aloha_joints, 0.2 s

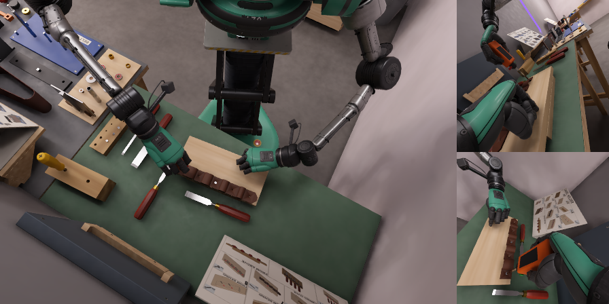R joints 93 73 -102 119 88 -41 -4, 437 -184 1008, 1 3 -100, 66 75 3, 31, tips 8 24 123, 23 67 125, 5 73 125, -13 56 120, -28 64 109. L joints 30 40 -54 96 102 -46 -70, 392 12 867, 3 -41 -91, -6 91 -41, 0, tips 21 -44 81, 18 -48 125, 6 -44 74, -10 -40 66, -22 -39 60. Torso joints 342. Base. Camera 663 -55 1732, -33 2 -94, -5 100 4
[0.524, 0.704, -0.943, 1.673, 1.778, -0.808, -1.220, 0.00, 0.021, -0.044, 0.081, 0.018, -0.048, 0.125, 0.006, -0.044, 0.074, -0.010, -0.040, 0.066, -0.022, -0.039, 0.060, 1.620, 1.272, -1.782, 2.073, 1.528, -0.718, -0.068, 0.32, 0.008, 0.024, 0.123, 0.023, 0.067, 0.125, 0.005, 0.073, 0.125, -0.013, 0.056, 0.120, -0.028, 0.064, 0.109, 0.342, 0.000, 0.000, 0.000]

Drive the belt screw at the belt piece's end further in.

[0.529, 0.698, -0.945, 1.664, 1.775, -0.811, -1.219, 0.00, 0.021, -0.044, 0.081, 0.017, -0.048, 0.124, 0.006, -0.044, 0.074, -0.009, -0.040, 0.066, -0.022, -0.039, 0.060, 1.599, 1.264, -1.800, 2.057, 1.527, -0.709, -0.069, 0.16, 0.019, 0.065, 0.106, 0.020, 0.044, 0.117, 0.004, 0.055, 0.120, -0.012, 0.058, 0.120, -0.028, 0.064, 0.109, 0.341, 0.000, 0.000, 0.000]
